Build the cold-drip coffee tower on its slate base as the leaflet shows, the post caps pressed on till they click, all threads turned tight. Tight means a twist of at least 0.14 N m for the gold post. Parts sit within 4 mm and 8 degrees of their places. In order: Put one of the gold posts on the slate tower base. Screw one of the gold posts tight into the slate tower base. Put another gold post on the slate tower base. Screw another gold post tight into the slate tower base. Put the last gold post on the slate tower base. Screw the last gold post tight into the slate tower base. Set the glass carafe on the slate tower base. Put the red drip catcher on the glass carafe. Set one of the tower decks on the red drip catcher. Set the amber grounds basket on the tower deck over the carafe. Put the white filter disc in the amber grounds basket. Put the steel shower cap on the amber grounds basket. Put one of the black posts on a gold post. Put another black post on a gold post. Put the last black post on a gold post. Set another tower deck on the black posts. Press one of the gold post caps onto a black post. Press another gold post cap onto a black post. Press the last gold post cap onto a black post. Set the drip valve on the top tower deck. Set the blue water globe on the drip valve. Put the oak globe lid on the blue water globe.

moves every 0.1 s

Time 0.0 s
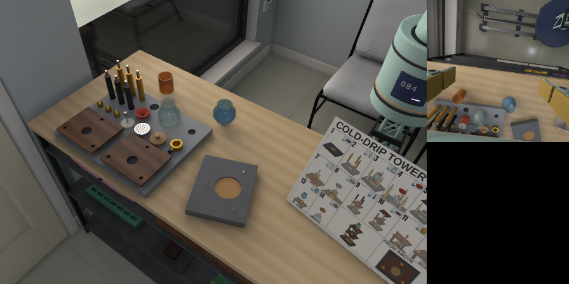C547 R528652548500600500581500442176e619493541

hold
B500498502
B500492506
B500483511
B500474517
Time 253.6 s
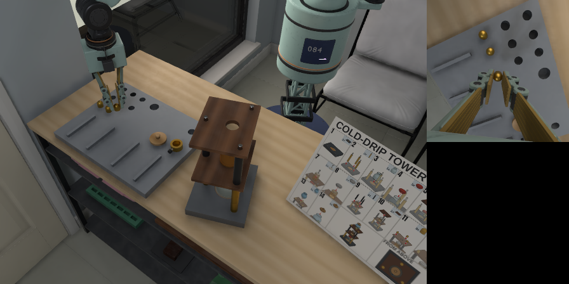C547 R418711484499600499592502539020e493549530

R533459468
R538465463
R539465462501500498500
R539465462
R539465461
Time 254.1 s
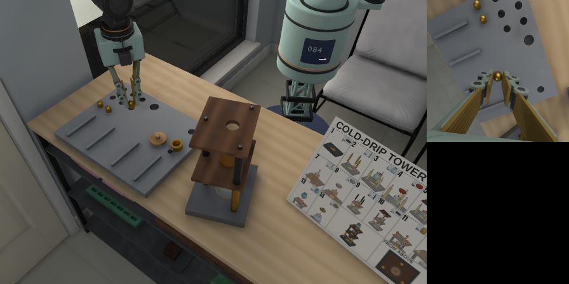C547 R438692466498600500592501539020e510534522

R539465461
R539465461
R539465461
R539465461
R540465462
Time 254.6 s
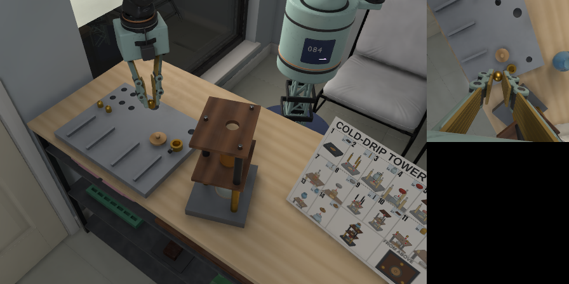C547 R458673446499600500592501539020e527524515

R539465461
R539465461
R539466461
R539466462
R539466462
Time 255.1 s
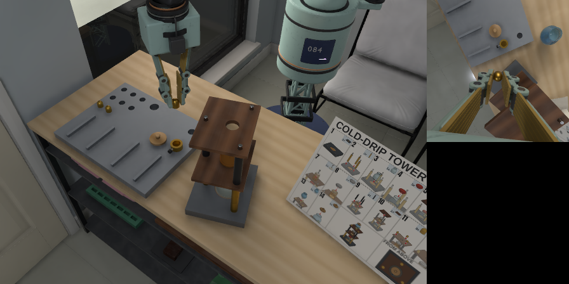C547 R479655426499600500592501539020e543517510

R540469460
R542474458
R544484456
R545492455
R545500455
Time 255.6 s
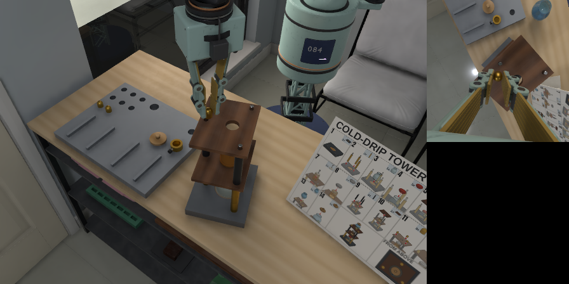C547 R502645405499600501592500539020e556517501

R544503457
R537508463
R529511471
R520511481
R512508488
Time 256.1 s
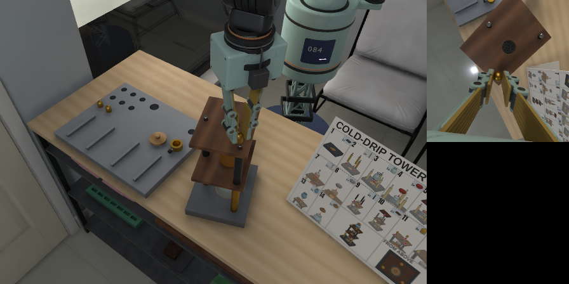C547 R518649389499600501592500539020e564524490

R505504495
hold
hold
hold
R499502499
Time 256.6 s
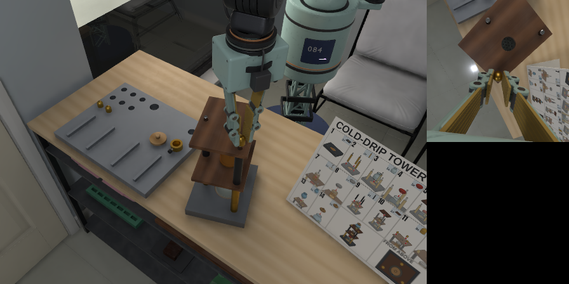C547 R519650389500600500592500539020e564524489

R499504500
R499505500
R500504500
R500504500
R500504500
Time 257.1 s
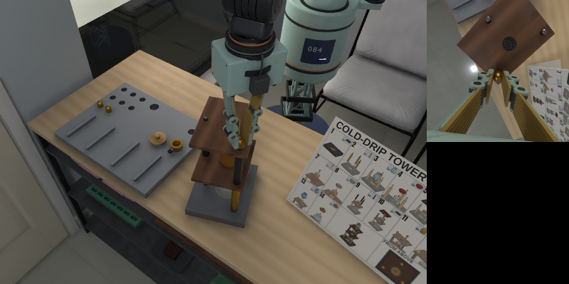C547 R518652389500600500592500539020e564525489

R500503500
hold
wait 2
R500502500
R500505500
R500506500
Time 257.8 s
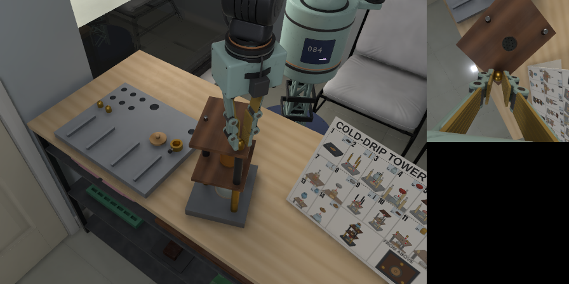C547 R518654389500600500592500539020e564525488

R500504500
R500503500
R500503500
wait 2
R500504500
R500505500
R500506500
R500508500
hold
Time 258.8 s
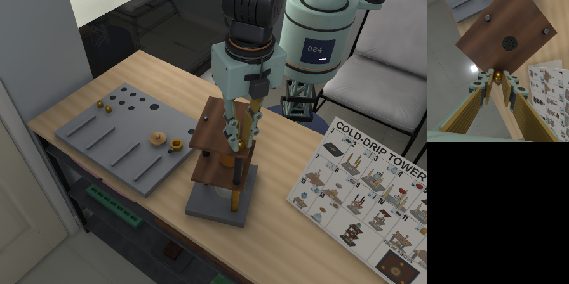C547 R518654389500600500592500539020e564525488

R500509500
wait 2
R500505500
R500502500500500500513
R500501500
hold
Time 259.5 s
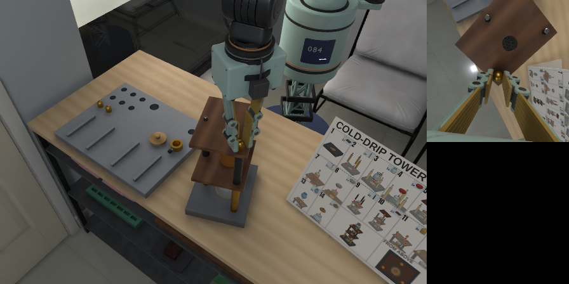C547 R518654389500600500592500539030e563525488

hold
hold
hold
R499492501
R497484503
R489475511
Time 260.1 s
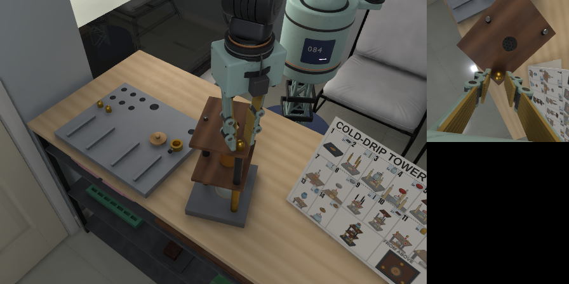C547 R518651389500600500592500539034e564524489

R479474521500500500503
R465485533
R456499542
R451508546
R451509547
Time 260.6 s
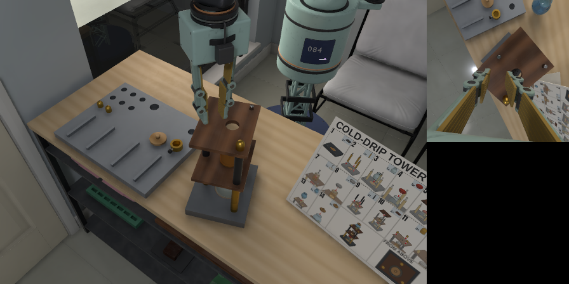C547 R500646406500600499592500539037e555517501

R452512546
R453518544
R456526543
R457531541
R458534540
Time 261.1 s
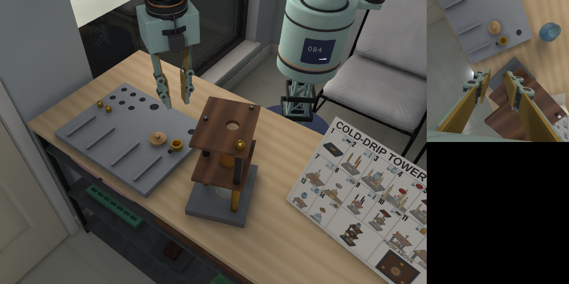C547 R476657428501600499592499539037e541518510

R459535540
R459535540
R458535540
R458536541
R458535540
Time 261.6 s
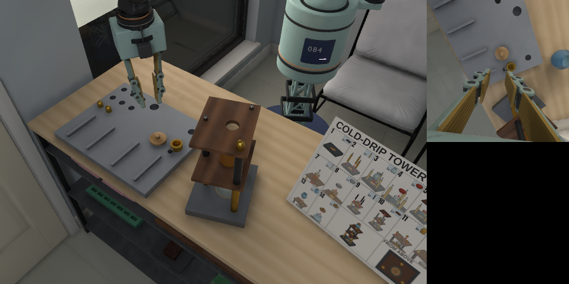C547 R454675449502600500592499539037e524525516

R458535539
R459535540
R458535540
R458535540
R458535539
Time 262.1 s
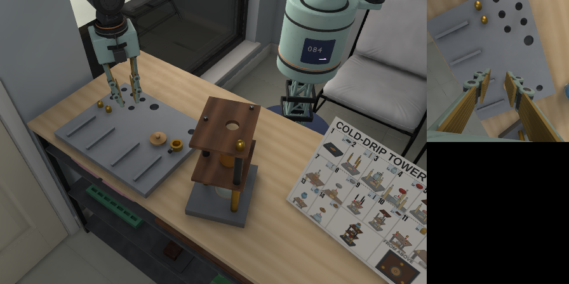C547 R432693470502600500592499539037e507537524

R458536540
R459535539
R460534538
R465531533
R472526527
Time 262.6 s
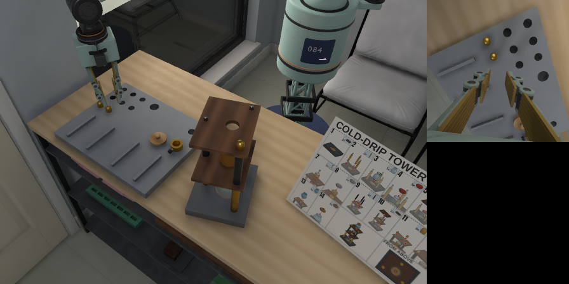C547 R411711489502600500592498539037e490552533

R481518518
R488511510
R494505504
hold
hold
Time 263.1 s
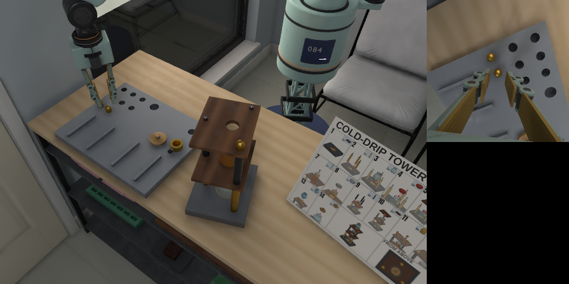C547 R405717495501600500592499539037e486556536

hold
R500505500
R500510500
R500515500
R500516500
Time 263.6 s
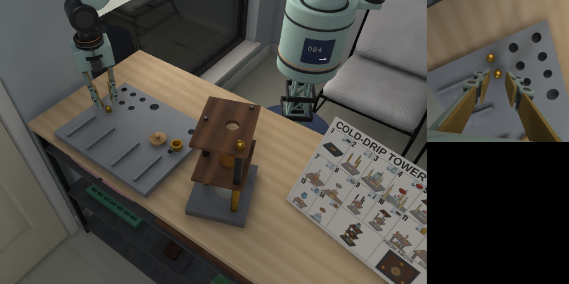C547 R405720495500600500592500539037e485558535

R500513500
R500508500
R500503500
R500501500
R500501500500500500464
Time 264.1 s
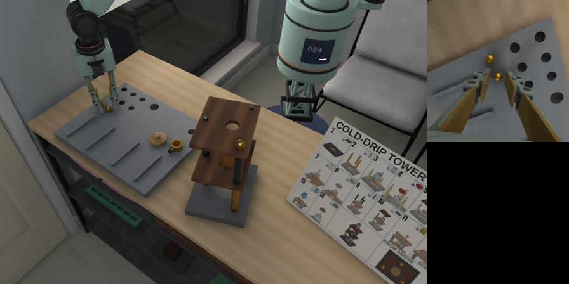C547 R405724495500600500592500539037e484561534

hold
hold
hold
hold
hold
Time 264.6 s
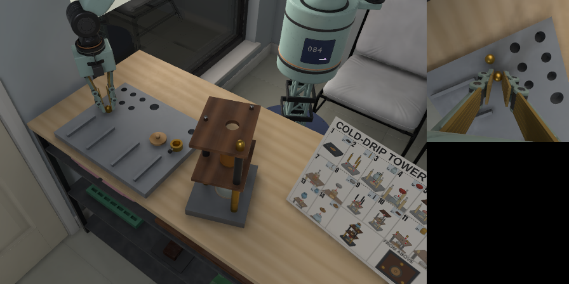C547 R405724495500600500592500539020e484561534

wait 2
R501492500
R502482499
R510466494
R520457488
R534455480
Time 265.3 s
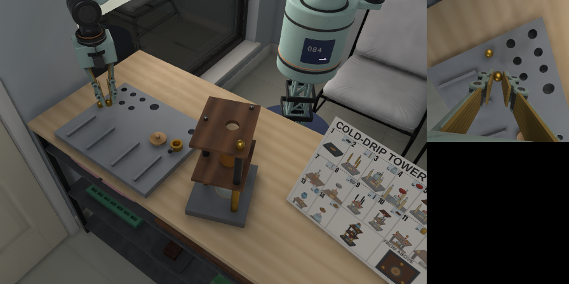C547 R409712492499600499592501539020e489551535

R544459473
R549464470
R551464469
R551464469
R550464469
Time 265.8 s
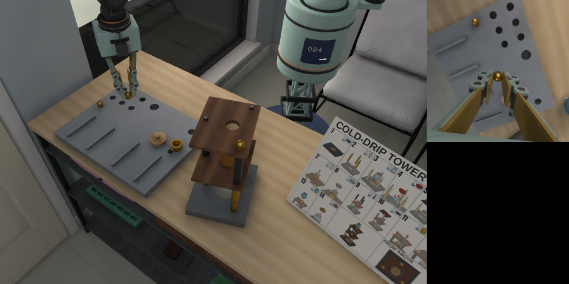C547 R434693478498600500592502539020e509530529

R550464470
R550464470
R551464469
R551464469
R550465469
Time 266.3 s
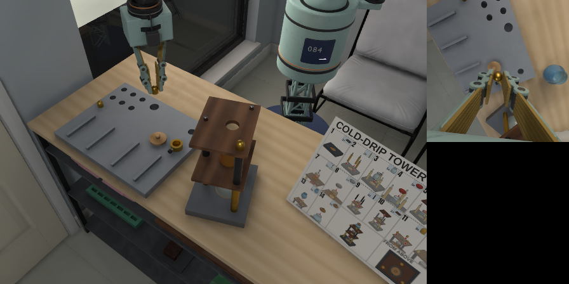C547 R460674463498600500592502539020e530515524

R551465470
R550464470
R551464469
R551465469
R551467468
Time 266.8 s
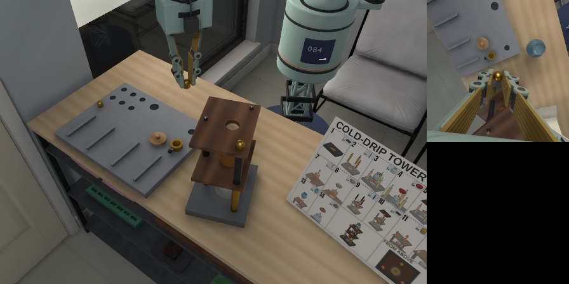C547 R486655448498600500592502539020e550504523

R553474467
R556481466
R557489465
R556494466
R549503470
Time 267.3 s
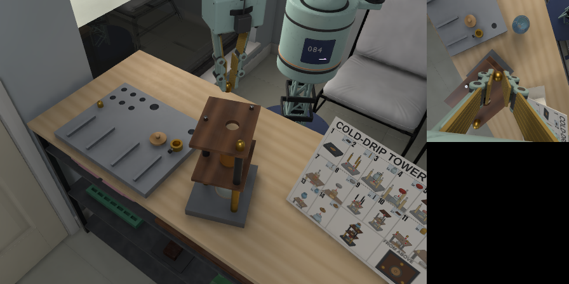C547 R515646431499600501592501539020e566500518

R540509475
R527510483
R516508490
R507505495
hold
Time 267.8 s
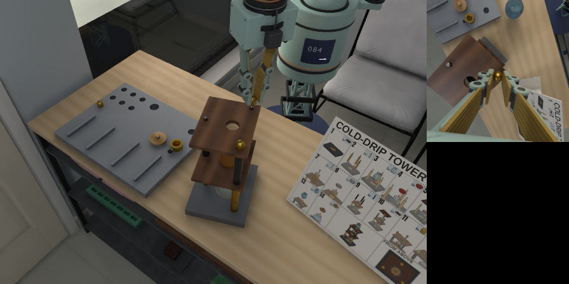C547 R528650423500600500592500539020e572501512

hold
hold
R500502500
R500503500
R500504500
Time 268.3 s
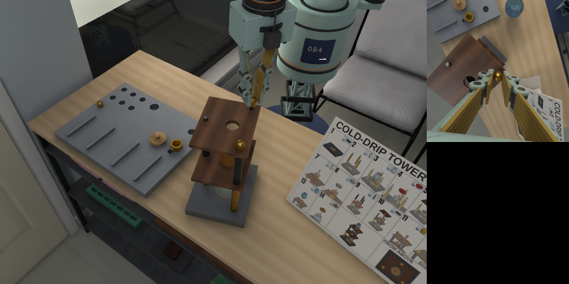C547 R528651423500600500592500539020e571502512

R501504500
R501505500
R500505500
hold
R500501500
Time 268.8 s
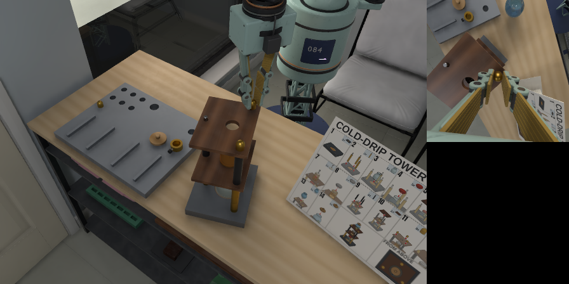C547 R528653423500600500592500539020e571502511

R500500500
hold
hold
R500502500
R500505500
R500506500
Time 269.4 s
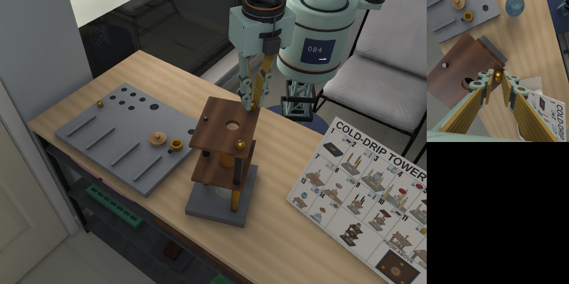C547 R528654423500600500592500539020e571503511

R500504500
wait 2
R500504500
R500505500
R500506500
R500508500
hold
R500509500
hold
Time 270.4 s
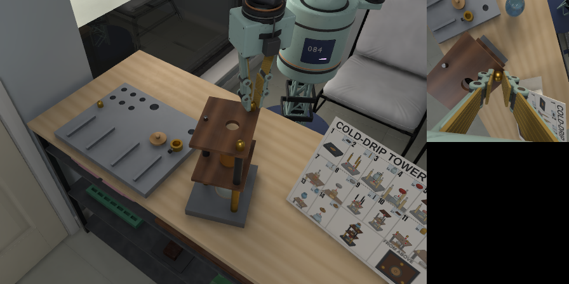C547 R528654423500600500592500539020e570503511

hold
R500505500
R500502500500500500513
hold
R500501500
hold
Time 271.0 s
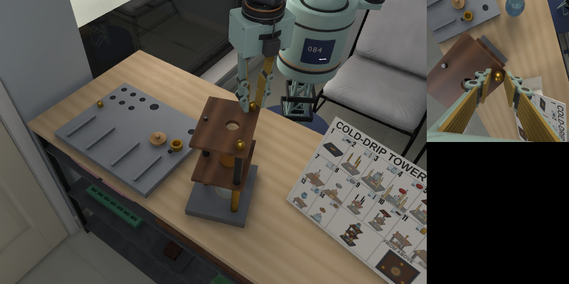C547 R528655423500600500592500539034e570503511

hold
hold
hold
hold
R500493500
R498484501
